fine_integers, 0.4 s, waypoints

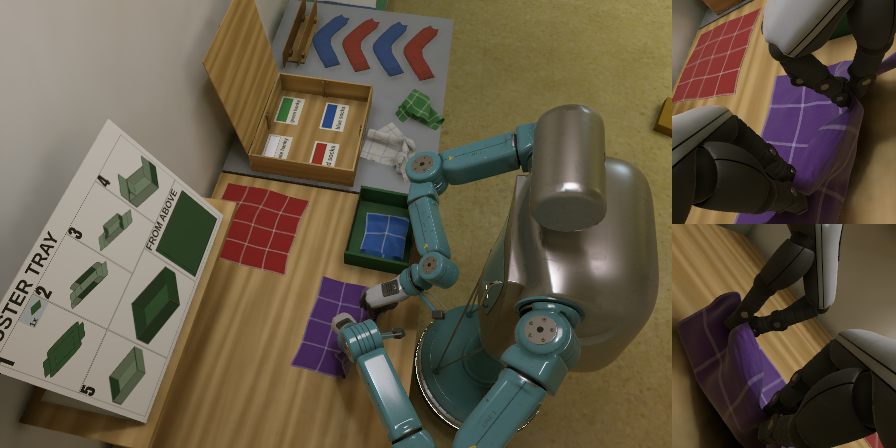R 406 152 88, 15 5 -99, 93 33 15, 0, tips 15 38 126, 21 51 126, 5 49 124. L 442 247 90, -15 15 -98, -68 70 21, 0, tips 15 -43 126, 22 -52 126, 6 -50 126. Base. Camera 379 618 1256, 13 -50 -85, -97 -25 0
40578,15210,8828,17555,24876,1885,0,1508,3811,12563,2100,5071,12575,465,4872,12436,44243,24706,9030,11514,-28162,-2955,0,1542,-4281,12561,2172,-5205,12615,567,-5000,12597,0,0,0

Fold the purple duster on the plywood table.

43397,15187,8803,17560,24867,1902,0,1919,7199,10982,1884,2921,11590,534,4073,11993,44216,24676,9024,11509,-28162,-2958,0,1906,-7673,10982,1878,-2934,11504,496,-3806,11921,-2620,0,0
